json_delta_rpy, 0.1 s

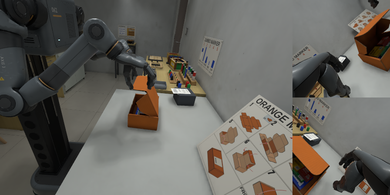R 497 -224 1040, 20 2 -98, 97 13 20, 52, tips 17 15 124, 27 82 125, 6 83 125, -16 81 121. L 487 166 953, 31 -10 -95, -89 33 -32, 50, tips 16 -8 124, 26 -73 125, 6 -76 124, -13 -40 67. Base. Camera 518 -720 1249, 2 88 -47, 100 2 8

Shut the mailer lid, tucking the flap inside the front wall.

{"right": {"position": {"x": 2.2, "y": 15.9, "z": 0.5}, "rotation": {"roll": 0.0, "pitch": 0.8, "yaw": -1.6}, "grip": 0.50, "thumb": {"thumb_x": 0.0, "thumb_y": 2.8, "thumb_z": 0.0}, "index": {"index_x": 0.0, "index_y": -1.8, "index_z": 0.4}, "middle": {"middle_x": 0.0, "middle_y": -1.7, "middle_z": 0.0}, "ring": {"ring_x": 0.1, "ring_y": -1.4, "ring_z": 0.0}}, "left": {"grip": 0.38, "thumb": {"thumb_x": -0.3, "thumb_y": -3.2, "thumb_z": -0.1}, "index": {"index_x": 0.2, "index_y": 2.1, "index_z": 0.0}}}
